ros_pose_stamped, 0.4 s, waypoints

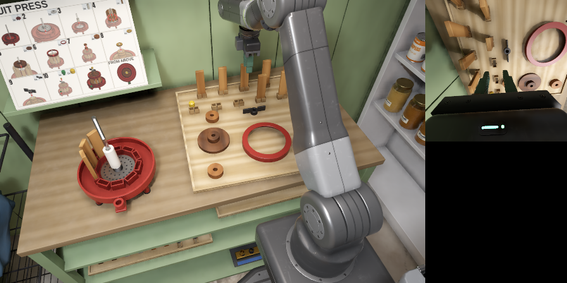R 688 -36 195, 0 1 -100, -99 11 0, 30. Base. Camera -163 300 833, 64 -14 -75, -27 -96 -5
pose: {position: {x: 0.6884, y: -0.0357, z: 0.1947}, orientation: {x: -0.666, y: 0.746, z: 0.002, w: 0.002}}
gripper: {position: 0.0298}
base: {forward: 0.0000, left: 0.0000, turn_left: 0.000}

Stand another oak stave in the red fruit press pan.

pose: {position: {x: 0.6941, y: -0.0983, z: 0.1446}, orientation: {x: -0.679, y: 0.734, z: -0.001, w: 0.000}}
